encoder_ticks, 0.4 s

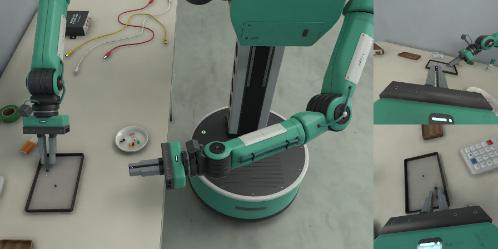R joints 70 100 -95 101 -94 24 3, 495 -663 28, 64 0 -77, 1 -100 0, 13. L joints 48 -16 -66 58 118 -18 100, 571 -410 94, 16 -99 1, -99 -16 0, 6. Torso joints 575. Camera 1078 -270 830, -67 -1 -75, -2 100 0
2841,3183,964,3196,980,2326,2079,13,2594,1868,1297,2713,3386,1848,3190,6,575

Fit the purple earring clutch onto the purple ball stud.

2836,3178,958,3192,976,2315,2083,13,2594,1868,1296,2713,3386,1849,3190,0,575
